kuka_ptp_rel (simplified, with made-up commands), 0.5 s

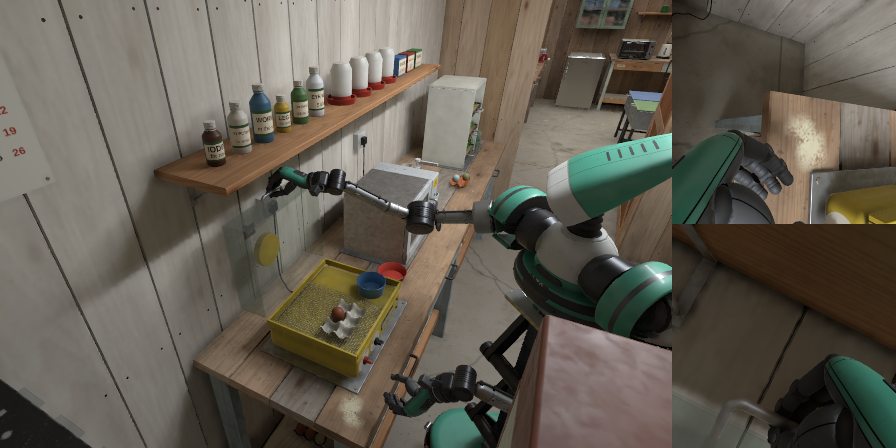R joints 70 38 -22 63 -2 -50 46, 727 -518 1328, 67 -32 -67, 49 -49 72, 0, tips 16 40 123, 21 51 124, 4 47 123, -12 47 122, -28 52 109. L joints 23 26 -36 104 35 -61 125, 516 9 954, 28 -90 -33, -48 -43 76, 34, tips 15 -22 124, 21 -72 125, 4 -71 125, -13 -72 122, -28 -74 110. Torso joints 356. Camera 841 615 1882, -24 -82 -52, -96 29 -2

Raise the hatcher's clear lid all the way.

R: PTP_REL {A1 7.46, A2 -3.52, A3 -1.06, A4 -15.19, A5 1.03, A6 6.23, A7 -3.53}
L: PTP_REL {A1 0.06, A2 -0.05, A3 -0.03, A4 -0.10, A5 0.00, A6 0.00, A7 -0.02}
